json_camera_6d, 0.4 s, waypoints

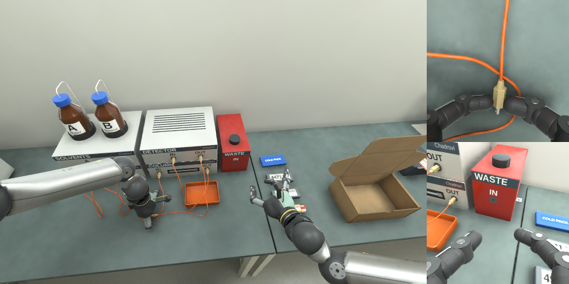R 167 154 710, -30 -37 88, 91 -38 15, 36, tips 0 -28 145, 23 103 129, 0 26 146, -23 102 130. L -245 296 805, 0 66 75, 16 74 -66, 9, tips 0 15 129, 23 -103 129, 0 -12 130, -23 -103 129. Base. Camera 799, 0 -66 -75
{"right": {"position": [0.167, 0.154, 0.710], "rotation": [-0.278, -0.847, -0.454, 0.914, -0.379, 0.148], "gripper": 0.036, "thumb": [0.000, -0.028, 0.145], "index": [0.023, 0.103, 0.129], "middle": [0.000, 0.026, 0.146], "ring": [-0.023, 0.102, 0.130]}, "left": {"position": [-0.245, 0.296, 0.805], "rotation": [0.988, -0.118, 0.102, 0.156, 0.739, -0.656], "gripper": 0.009, "thumb": [0.000, 0.015, 0.129], "index": [0.023, -0.103, 0.129], "middle": [0.000, -0.012, 0.130], "ring": [-0.023, -0.103, 0.129]}, "base": [0.000, 0.000, 0.000]}

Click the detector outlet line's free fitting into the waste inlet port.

{"right": {"position": [0.167, 0.154, 0.710], "rotation": [-0.278, -0.847, -0.454, 0.914, -0.379, 0.148], "gripper": 0.036, "thumb": [0.000, -0.028, 0.145], "index": [0.023, 0.103, 0.129], "middle": [0.000, 0.026, 0.146], "ring": [-0.023, 0.102, 0.130]}, "left": {"position": [-0.245, 0.296, 0.807], "rotation": [0.988, -0.118, 0.103, 0.156, 0.739, -0.655], "gripper": 0.000, "thumb": [0.000, 0.011, 0.127], "index": [0.023, -0.097, 0.134], "middle": [0.000, -0.004, 0.127], "ring": [-0.023, -0.094, 0.137]}, "base": [0.000, 0.000, 0.000]}
